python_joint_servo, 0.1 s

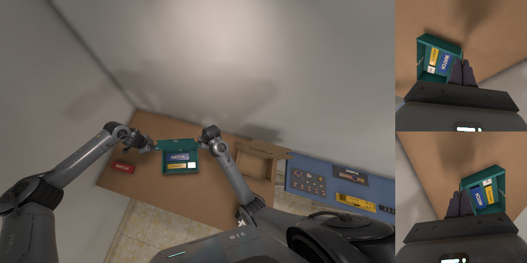R joints -3 -6 -13 100 1 -94 -54, 418 -99 181, 5 13 -99, -91 40 0, 7. L joints 59 39 -86 83 -65 -16 41, 474 204 182, 1 -14 -99, 100 5 0, 7. Torso joints 661. Base. Camera 214 -14 968, 35 -9 -93, -24 -97 0
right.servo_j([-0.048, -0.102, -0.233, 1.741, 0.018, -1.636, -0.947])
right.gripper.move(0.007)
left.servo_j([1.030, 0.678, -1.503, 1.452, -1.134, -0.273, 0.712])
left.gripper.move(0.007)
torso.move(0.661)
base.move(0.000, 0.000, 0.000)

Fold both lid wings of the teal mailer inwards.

right.servo_j([-0.072, -0.049, -0.331, 1.776, 0.140, -1.607, -0.728])
right.gripper.move(0.000)
left.servo_j([0.975, 0.712, -1.453, 1.534, -1.126, -0.355, 0.973])
left.gripper.move(0.000)
